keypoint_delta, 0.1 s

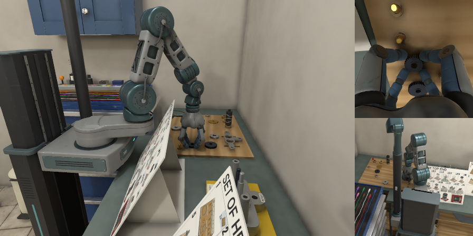R 65 463 879, 0 100 0, 78 0 62, 42, tips 0 -32 156, 29 0 155, 0 29 155, -29 0 156. Base. Camera 1292, 0 36 93, 100 0 0

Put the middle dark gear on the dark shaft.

R500500500497500498504500503t500502501i500500502m500500502r501500502
